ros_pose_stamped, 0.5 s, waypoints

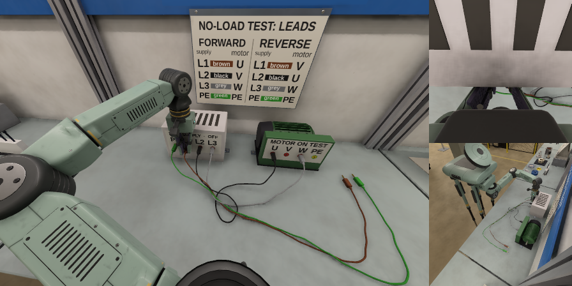R 662 172 88, 0 0 -100, -1 -100 0, 13. Base. Head 7 40. Camera 240 10 478, 76 9 -64, 12 -99 0
pose: {position: {x: 0.6623, y: 0.1721, z: 0.0877}, orientation: {x: -1.000, y: 0.003, z: -0.001, w: 0.002}}
gripper: {position: 0.0131}
base: {forward: 0.0000, left: 0.0000, turn_left: 0.000}
head: {pan: 0.121, tilt: 0.693}

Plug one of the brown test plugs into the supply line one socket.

pose: {position: {x: 0.6679, y: 0.1718, z: 0.0878}, orientation: {x: -1.000, y: 0.003, z: -0.008, w: 0.001}}
gripper: {position: 0.0003}
base: {forward: 0.0003, left: 0.0000, turn_left: 0.000}
